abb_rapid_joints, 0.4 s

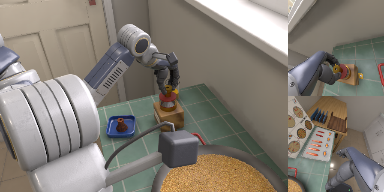R joints -55 83 66 108 -97 -87 44, 458 -257 279, 25 18 -95, -2 -98 -19, 96, tips 15 -12 123, 21 106 124, 4 106 125, -13 107 122, -28 104 102. L joints -16 40 36 95 -38 -90 14, 536 347 152, 0 -1 -100, -68 -74 1, 20, tips 16 -30 124, 25 -65 126, 6 -66 125, -10 -40 58, -21 -40 53. Torso joints 573. Base. Camera 481 -351 633, -3 81 -58, 100 -3 -8
T_ROB_R: MoveAbsJ [-54.5,82.6,65.7,107.7,-97.2,-87.1,44.1], vmax, fine, tool0;
T_ROB_R: g_MoveTo 96.0;
T_ROB_R: Set_thumb [14.9,-12.0,123.1];
T_ROB_R: Set_index [21.1,105.6,124.2];
T_ROB_R: Set_middle [3.9,106.3,125.3];
T_ROB_R: Set_ring [-12.6,106.7,121.6];
T_ROB_R: Set_little [-28.1,104.4,102.2];
T_ROB_L: MoveAbsJ [-16.1,39.7,36.0,95.2,-37.6,-90.2,14.0], vmax, fine, tool0;
T_ROB_L: g_MoveTo 20.3;
T_ROB_L: Set_thumb [16.0,-30.3,123.6];
T_ROB_L: Set_index [24.5,-65.3,125.7];
T_ROB_L: Set_middle [5.6,-66.0,125.0];
T_ROB_L: Set_ring [-9.9,-39.7,58.4];
T_ROB_L: Set_little [-21.2,-39.5,53.1];
Set_torso [572.6];
Set_base [0.0,0.0,0.0];

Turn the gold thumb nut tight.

T_ROB_L: MoveAbsJ [-0.8,40.5,36.6,94.1,-0.5,-98.2,-39.2], vmax, fine, tool0;
T_ROB_L: g_MoveTo 6.6;
T_ROB_L: Set_thumb [14.6,-37.6,121.8];
T_ROB_L: Set_index [22.4,-57.3,123.8];
T_ROB_L: Set_middle [6.1,-62.2,124.2];
T_ROB_L: Set_ring [-10.6,-41.5,56.4];
T_ROB_L: Set_little [-21.4,-41.0,51.6];
Set_base [-0.2,0.0,0.0];
